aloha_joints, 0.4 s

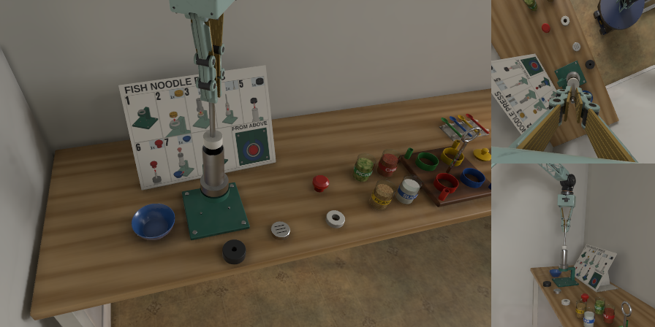R joints -29 38 73 0 70 -29, 808 431 410, 0 0 -100, -84 54 0, 10. Torso joints 159. Camera 214 533 802, 68 -21 -70, -26 -97 3
[-0.505, 0.661, 1.269, 0.003, 1.213, -0.498, 0.06, 0.159]

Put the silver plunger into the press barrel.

[-0.506, 0.671, 1.285, 0.001, 1.188, -0.496, 0.00, 0.159]
